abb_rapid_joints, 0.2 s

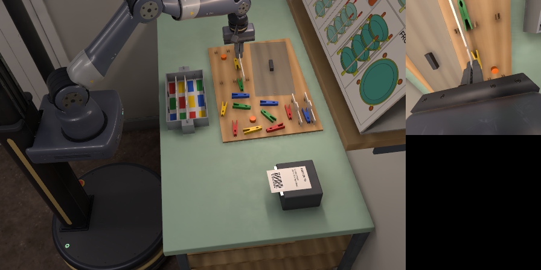R joints -25 60 45 0 75 -69, 623 265 917, 1 1 -100, -100 -7 -1, 2. Torso joints 494. Base. Camera 542 -936 1922, -5 63 -77, 100 -2 -8
MoveAbsJ [-25.1,60.2,44.5,0.3,74.6,-69.2], vmax, fine, tool0;
g_MoveTo 2.3;
Set_torso [493.7];
Set_base [0.0,0.0,0.0];

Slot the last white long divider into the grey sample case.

MoveAbsJ [-23.7,51.8,59.0,-0.2,68.8,-69.8], vmax, fine, tool0;
g_MoveTo 0.3;
